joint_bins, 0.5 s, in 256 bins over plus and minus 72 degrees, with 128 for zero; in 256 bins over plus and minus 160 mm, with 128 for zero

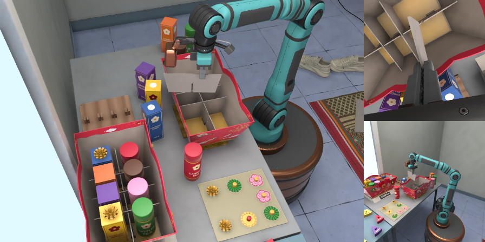R joints -1 -9 85 0 103 38, 542 11 300, 0 0 -100, 60 80 0, 2. Base. Camera 1160 734 1188, -38 -51 -77, -81 59 1

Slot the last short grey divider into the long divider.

122 119 149 127 116 116 0 128 128 128
